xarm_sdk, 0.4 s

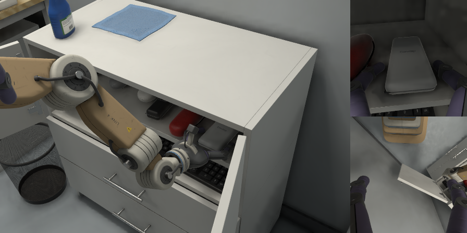R 279 55 1127, 0 0 -100, 0 100 0, 126, tips 0 -74 146, 0 74 147. L 595 488 661, 73 63 -27, 65 -76 -1, 80, tips 0 49 146, 0 -48 146. Camera 410 -196 1340, 9 76 -65, 99 -16 -5
right.set_servo_cartesian([278.7, 54.9, 1126.7, -179.9, 0.1, -180.0])
right.set_gripper_position(850)
right.move_thumb(0.0, -74.4, 146.1)
right.move_index(0.0, 73.6, 146.7)
left.set_servo_cartesian([594.7, 487.9, 661.4, -178.7, -74.2, 39.4])
left.set_gripper_position(541)
left.move_thumb(0.0, 48.7, 145.6)
left.move_index(0.0, -48.1, 146.3)

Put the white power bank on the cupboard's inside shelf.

left.set_servo_cartesian([557.8, 452.0, 667.2, -178.8, -74.0, 38.9])
left.set_gripper_position(540)
left.move_thumb(0.0, 49.0, 145.6)
left.move_index(0.0, -48.3, 146.3)
